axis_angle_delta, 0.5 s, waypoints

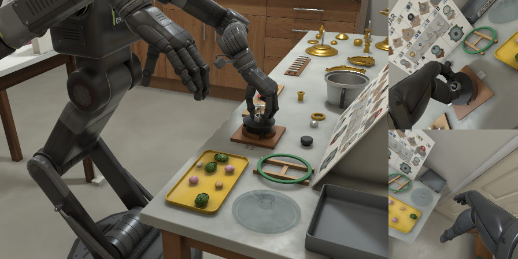R 424 -379 320, 0 0 -100, 100 0 0, 96, tips 15 -12 123, 21 106 124, 4 106 125, -13 107 122, -28 104 102. L 448 72 67, -2 2 -100, -99 16 2, 19, tips 15 -26 124, 25 -60 126, 7 -60 125, -10 -43 56, -22 -41 51. Base. Camera 766 -984 584, -40 80 -46, 90 44 -3

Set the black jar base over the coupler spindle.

right position: 0.0 0.0 0.0
left position: 0.0 0.0 -0.2; rotation: 0.03 0.03 1.00 2.5; gripper: 0.5; thumb: 0.1 -2.0 -0.6; index: -0.1 0.4 -0.2; middle: -0.1 1.3 -0.6; ring: 0.0 0.0 0.0; little: 0.1 0.1 0.1
base: 0.0 0.0 0.0
